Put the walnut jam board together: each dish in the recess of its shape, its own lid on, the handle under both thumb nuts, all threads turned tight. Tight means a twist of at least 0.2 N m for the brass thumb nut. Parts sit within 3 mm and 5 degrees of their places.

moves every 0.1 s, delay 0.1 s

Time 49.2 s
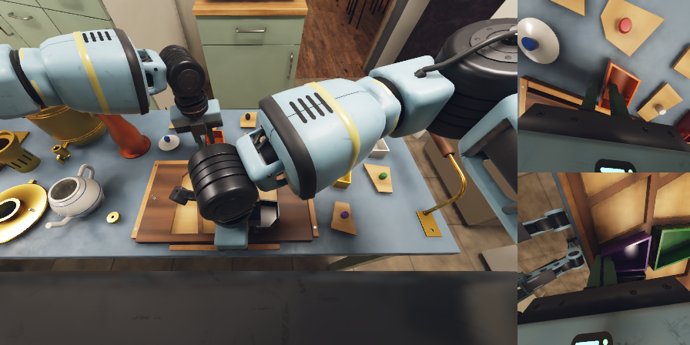C559 R492606282502600502499498600003e563534302 L466611341500600500597500522021e407534296 E500558

R500501500500500500513 L500500500500501500478
hold
R500500500
hold
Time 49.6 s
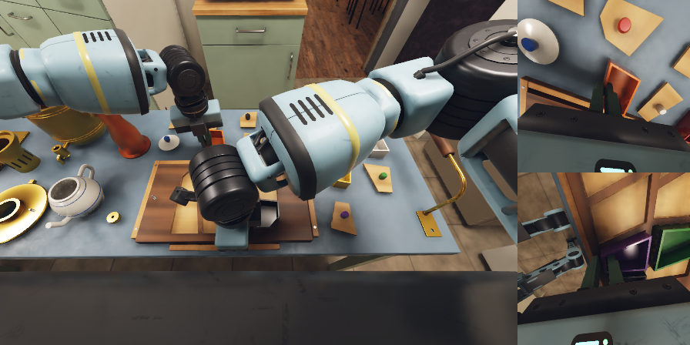C559 R492606282502600502499498600016e563534302 L466611341500600500598500521003e407534296 E500558

hold
hold
R500488500 L500488499
R503476503500501500507 L500474496e497484498
R518475516500505500500 L502461484e491474494
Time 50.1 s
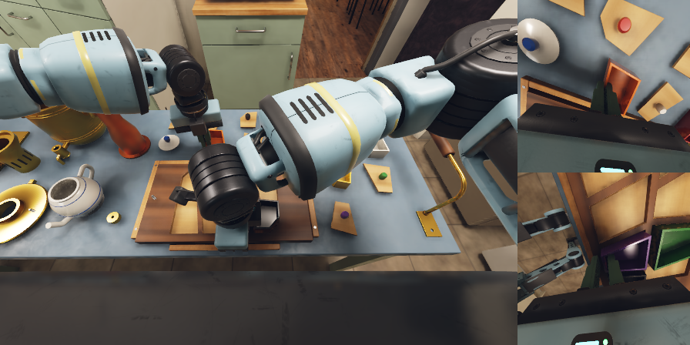C559 R492604281501600502499498600016e563533302 L465609341500600500598500521002e407534295 E500558

R534483530500510500500 L503459468e484475490
R544492538500518500500 L505470453500501501500e480482487
R546498541500525500500 L506486442e481488488
R547500542499530500500 L505498436499501500500e483492489
